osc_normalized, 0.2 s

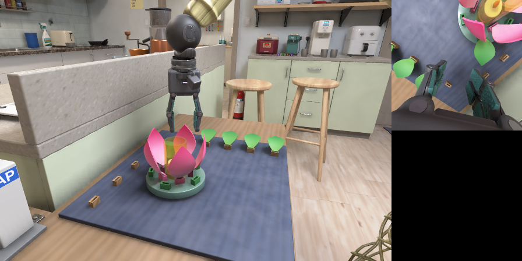R 763 -111 104, 0 0 -100, 97 23 0, 55. Base. Camera 652 509 331, 12 -92 -37, -99 -13 1

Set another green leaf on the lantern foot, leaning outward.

[-0.174, -0.268, -0.043, 0.003, -0.006, -0.321, 0.02, 0.000, 0.000, 0.000]
